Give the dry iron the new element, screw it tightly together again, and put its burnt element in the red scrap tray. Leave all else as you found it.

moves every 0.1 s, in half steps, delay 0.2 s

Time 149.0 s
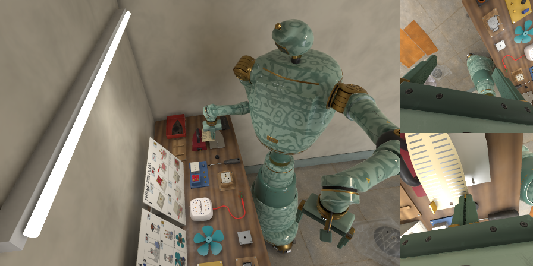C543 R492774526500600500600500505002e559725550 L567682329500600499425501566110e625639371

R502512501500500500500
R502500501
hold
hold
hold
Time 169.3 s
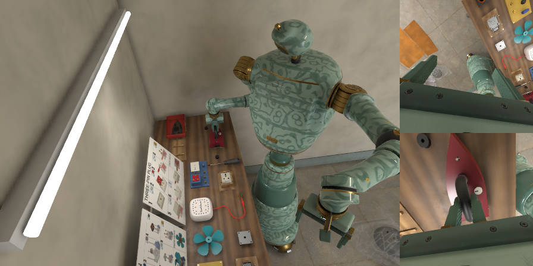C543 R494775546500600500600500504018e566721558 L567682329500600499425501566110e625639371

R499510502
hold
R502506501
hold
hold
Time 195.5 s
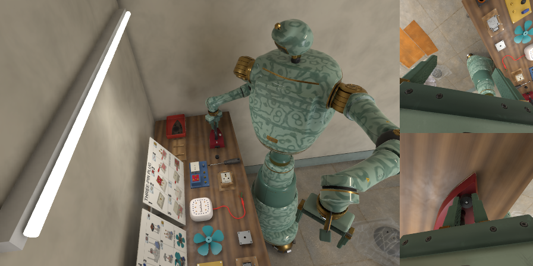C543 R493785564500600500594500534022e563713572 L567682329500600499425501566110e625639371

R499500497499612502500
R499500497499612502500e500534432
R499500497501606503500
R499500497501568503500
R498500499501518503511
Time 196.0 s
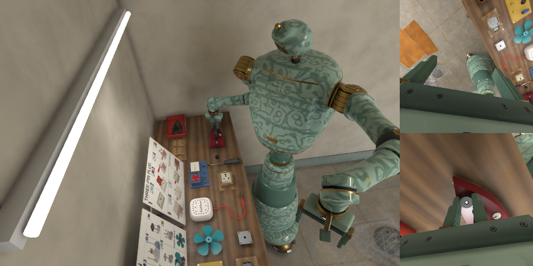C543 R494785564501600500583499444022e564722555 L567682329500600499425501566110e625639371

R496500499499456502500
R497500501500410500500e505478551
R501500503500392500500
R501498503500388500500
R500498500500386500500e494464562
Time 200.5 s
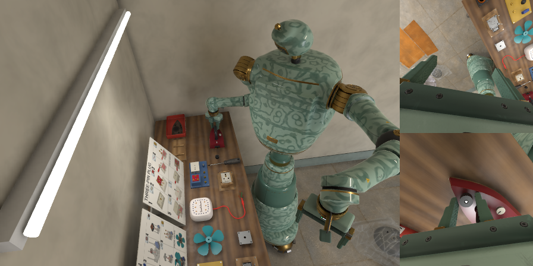C543 R493785564500600500597500475034e564719563 L567682329500600499425501566110e625639371

R502500501501386498500
R502498501499386497500e486464556
R500498500499396497500
R500500500498434499500
R500500500499482502479
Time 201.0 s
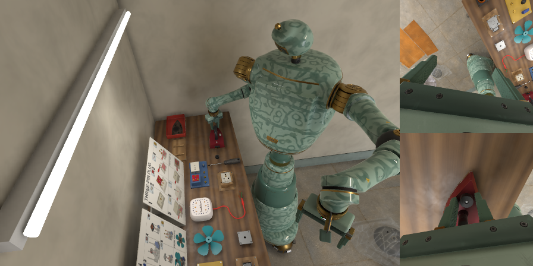C543 R494785564500600501577499563034e561709578 L567682329500600499425501566110e625639371

R500500500499534502500e510514480
R500500500500570500500
R498502499500588500500e512532455
R498502499499590502500
R498504499501590503500e510530450
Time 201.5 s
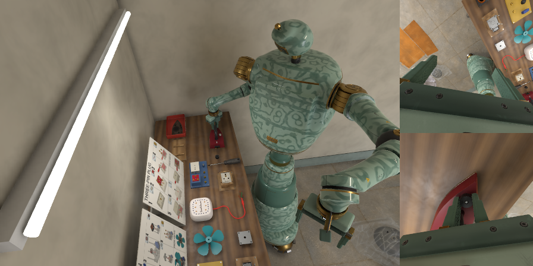C543 R494785564500600500586500552023e563712574 L567682329500600499425501566110e625639371

R498506499501592503500
R498506499499590502500e506530444
R498508499499584502500
R498508499499554502500
R498508499500522500500
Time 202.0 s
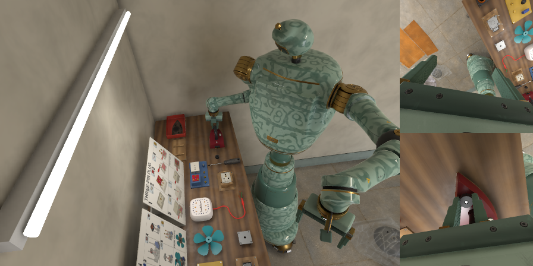C543 R494785564500600500596500473023e564719561 L567682329500600499425501566110e625639371

hold
hold
R497508501499544502500
R500508500499582502500e496524447
R500508500499562502500e497520456
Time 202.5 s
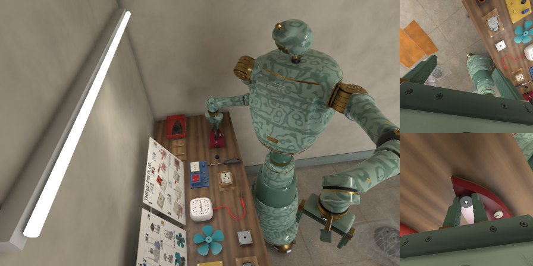C543 R493785564500600501589500454023e564721558 L567682329500600499425501566110e625639371

R500508500500524500500
hold
hold
R500502500
R500500500500500500511
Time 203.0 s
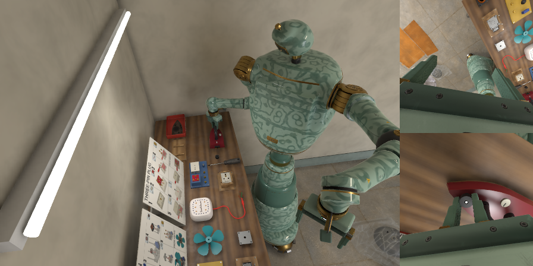C543 R493785564500600500566500425023e564724552 L567682329500600499425501566110e625639371

R500498500
R500498500500492500500
R499498502500454500500
R497498501500412500500
R499500502498390499500e502468563
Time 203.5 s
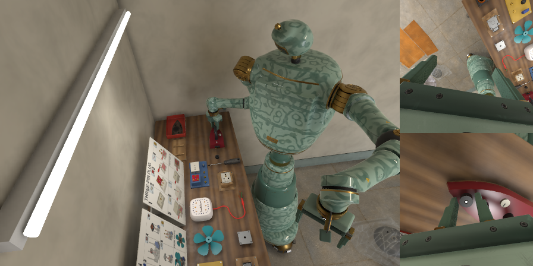C543 R493785564500600501582500442034e564723555 L567682329500600500425501566110e625639371

R500500500498386499500
R500498500498388499500
R500498500501396498500e490468556
R500500500500434500500
R500500500500476500500
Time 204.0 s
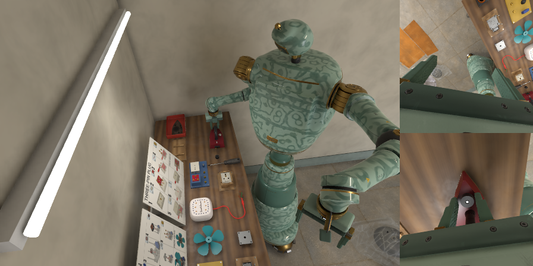C543 R493785564500600501593499536034e563714571 L567682329500600499425501566110e625639371

R500498500500496500500
hold
R500500500
R500500500500500500467
R500500500
hold
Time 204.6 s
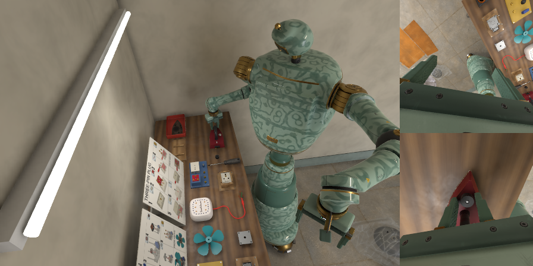C543 R493785564500600501592500540033e563713573 L567682329500600499425501566110e625639371

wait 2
R500504500
R500508500500508500500
R500508500499546502500e506518472
R500508500499578502500e509530452
R500508500500560500500
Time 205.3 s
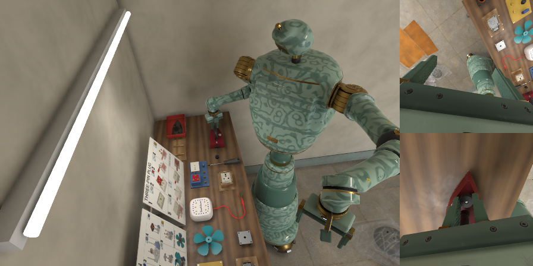C543 R493785564500600500598500520024e563714571 L567682329500600499425501566110e625639371

R500508500500526500500
hold
hold
R500508500500522500500
R500508500499538502500
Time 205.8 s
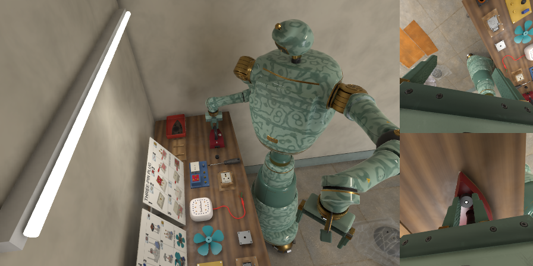C543 R493785564500600501600500502024e564717567 L567682329500600499425501566110e625639371

R500508500499530502500
hold
hold
R500508500498522499500
R500508500498538499500
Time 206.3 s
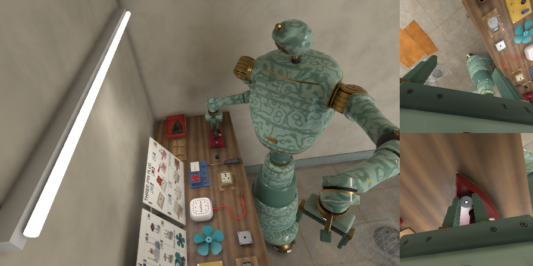C543 R493785564499600501599501485024e564718564 L567682329500600499425501566110e625639371

R500508500500530500500
R500506500500514500500
hold
hold
R502506501500534500500e500514470
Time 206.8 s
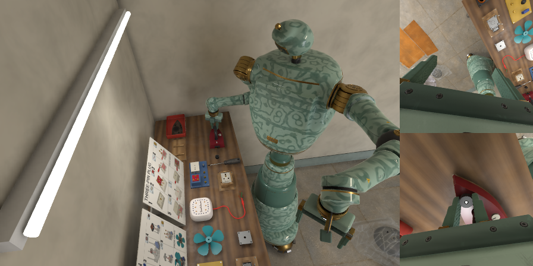C543 R493785564500600500595500467024e564719562 L567682329500600499425501566110e625639371

R502506501500562500500
R502506501500548500500
R502506501500520500500
hold
hold
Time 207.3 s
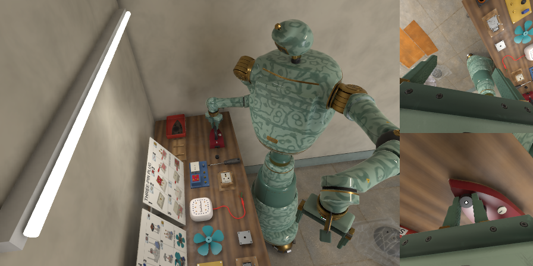C543 R493785564500600500581500442023e564722556 L567682329500600499425501566110e625639371

R502502501
R502498501500502500510
R502496501500502500509
hold
hold
hold
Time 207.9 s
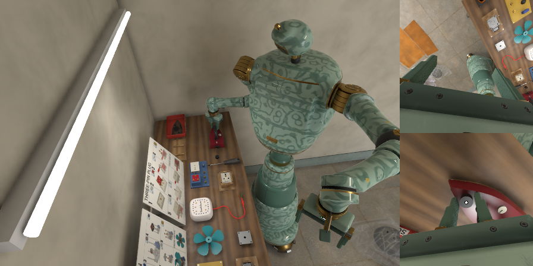C543 R493785564500600500581500441031e565722556 L567682329500600499425501566110e625639371

hold
R500468500500494500500
R500434500500486500500
R500416500500482500500e500488523
R500416494501480498507
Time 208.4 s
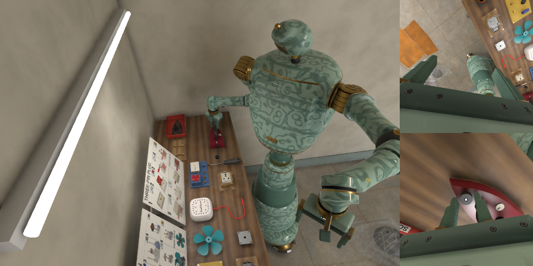C543 R493778564500600500583501444031e565721558 L567682329500600499425501566110e625639371

R500442472501480498500
R501472445500480500500
R501490415500480500500
R504498397499478497500e493520461
R505502389499476497500e490524452
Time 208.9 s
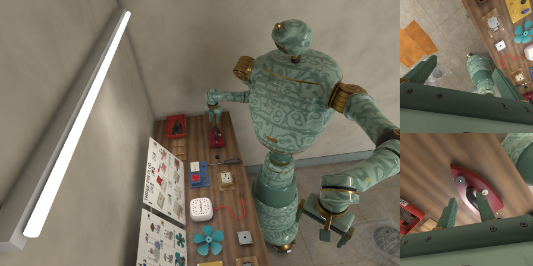C543 R494765553500600501592501460038e565720559 L567682329500600499425501566110e625639371

R503502388500474500500e488524451
R501500387500474500500e482522455
R503502388498476499500e470516476
R504514391498474499500e466512488
R503534399498472499500
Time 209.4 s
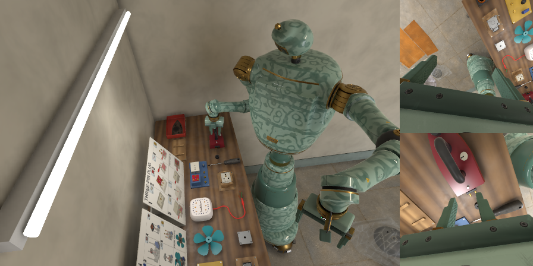C543 R494765523500600501598500482038e560726548 L567682329500600499425501566110e625639371

R502562426498470499500
R500586453500470500500
R501588481500476500500
R499572497498484499500
R500542504498492499500
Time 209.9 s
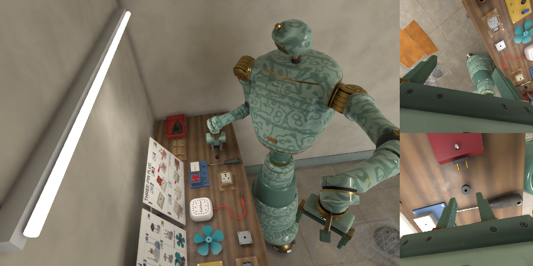C543 R495784505500600501600500509038e551727551 L567682329500600499425501566110e625639371

hold
hold
hold
R497516497
R495534496498498499500
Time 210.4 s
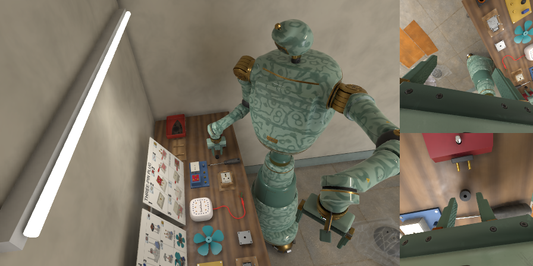C543 R495787505500600501599500512038e549727553 L567682329500600499425501566110e625639371

R495536496
R498528499
R500514500
R500504500
hold
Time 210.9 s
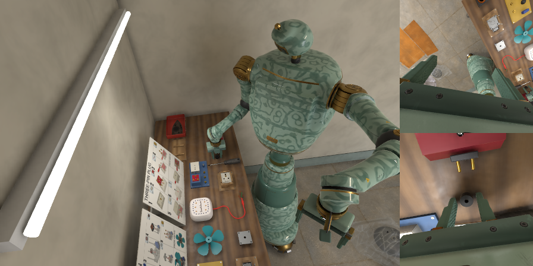C543 R494795504500600500599500513038e546727553 L567682329500600499425501566110e625639371

R500500500500500500462
hold
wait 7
R503498499
hold
R500500500
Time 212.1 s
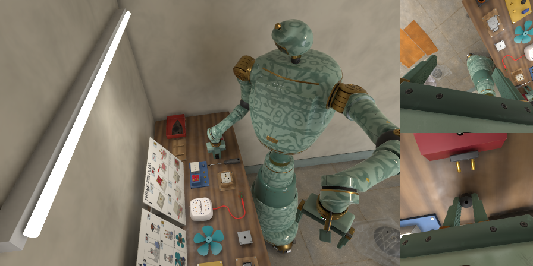C543 R494795504500600500599500513022e546727553 L567682329500600499425501566110e625639371

hold
R500496500
R500482500500496500500
R500466500500490500500
R500446500500480500500
R500430500500472500500
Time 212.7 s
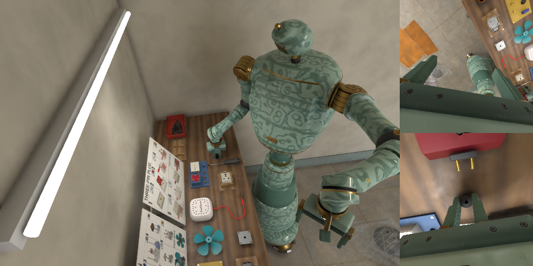C543 R494792504500600500599500515022e547727554 L567682329500600499425501566110e625639371

R501420503500466500500
R500420504501464498500e495500502
R500430513501464498500
R500442523500466500500
R501458543500466500500
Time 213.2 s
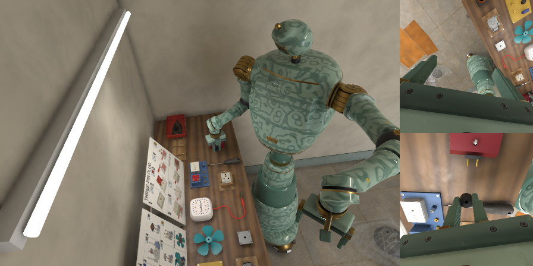C543 R494773505500600499591500541022e545726556 L567682329500600499425501566110e625639371

R501474560503464499500
R503488573501464498500e506460570
R503498578500466500500
R502504569500472500500
R502510552500480500500
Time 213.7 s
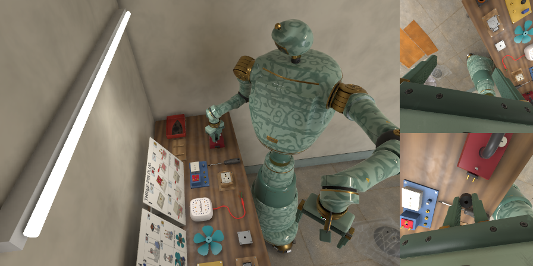C543 R495765519500600500573500568022e546717573 L567682329500600499425501566110e625639371

R502526530500488500500
R500538511
R499528502
R500510500e505506491
R502500501500500500500
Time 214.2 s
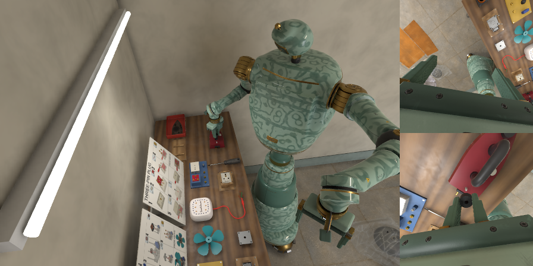C543 R495771529500600500563500577022e549713577 L567682329500600499425501566110e625639371

hold
R500504500
R501526498
R501546498500498500500
R502544501
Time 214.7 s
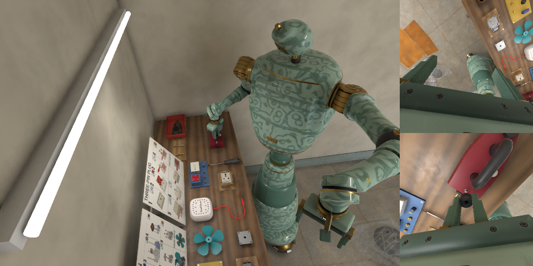C543 R495774529500600500564500577022e550714576 L567682329500600499425501566110e625639371

R502534501
R502526501
R499522502
R499514502
hold
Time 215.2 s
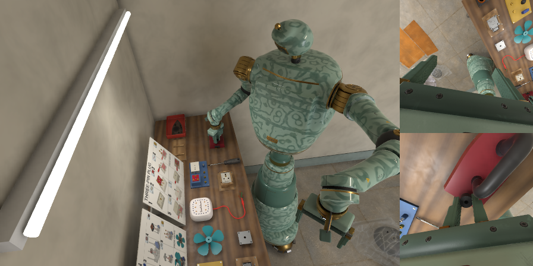C543 R496784528500600500563500578022e550715575 L567682329500600499425501566110e625639371

hold
hold
R502498501500546500500e528518465
R502498501500594500500
R502498501502614501500e553534419
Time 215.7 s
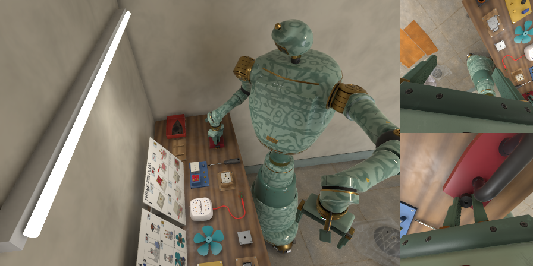C543 R495784528500600500572500570022e552716572 L567682329500600499425501566110e625639371

R502498501502614501500
R503498499501612503500
R503498499502612501500e532520424
R501500498501612503500e516512457
R501500498501604503500e504504489
